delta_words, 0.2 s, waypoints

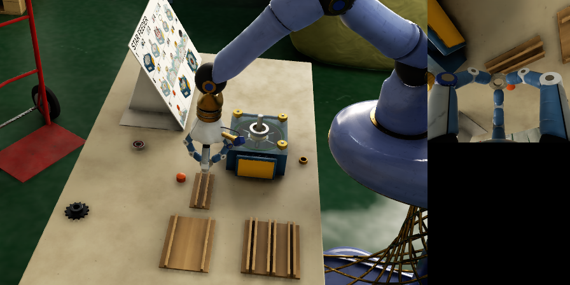R 18 919 1096, -1 100 0, -90 -1 -43, 28, tips 0 -23 132, 19 11 132, -19 11 133. Base. Camera 980, 3 61 79, 100 -4 0

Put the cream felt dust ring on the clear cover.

R right 20 up 49 away 7 tipaway 0 close 15t500503498i496498498m505497498
